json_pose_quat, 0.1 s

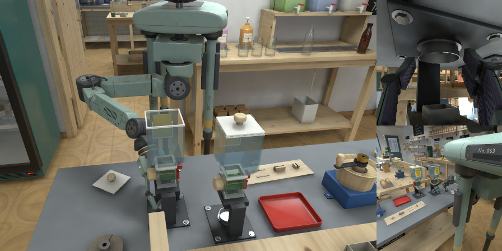R 720 40 38, 62 46 -64, -59 81 1, 67. Base. Camera 1320 168 637, -87 -9 -49, -11 99 1
{"arm": {"position": [0.720, 0.040, 0.038], "rotation": [0.404, -0.281, 0.860, 0.136], "gripper": 0.067}, "base": [0.000, 0.000, 0.000]}

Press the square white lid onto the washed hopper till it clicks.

{"arm": {"gripper": 0.068}}
